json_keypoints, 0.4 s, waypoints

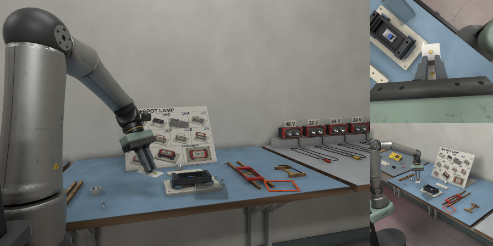R 349 -199 93, -33 -35 -88, -70 71 -2, 13. Base. Camera -323 -203 318, 98 -17 -13, -17 -98 -3
{"arm": {"points": [388.7, -157.3, 198.5, 361.1, -210.7, 93.3, 337.8, -187.1, 92.7]}, "base": [0.0, 0.0, 0.000]}

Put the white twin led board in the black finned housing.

{"arm": {"points": [379.2, -237.6, 195.2, 377.4, -299.5, 91.4, 350.2, -292.1, 91.3]}}
